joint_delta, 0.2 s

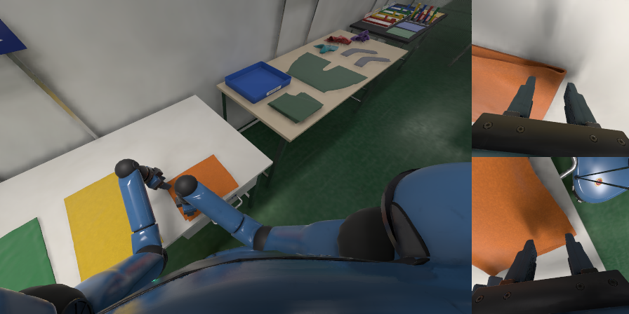R joints -48 13 101 5 -105 -47, 372 136 873, 4 17 -98, -99 -11 -6, 47. L joints 12 11 102 17 -105 -65, 519 245 870, 17 -26 -95, 85 53 1, 47. Torso joints 681. Base. Head -12 55. Camera 101 -15 1596, 56 -12 -82, -21 -98 0

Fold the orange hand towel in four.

R483534441497497431500 L497514474495494461500 B500500500
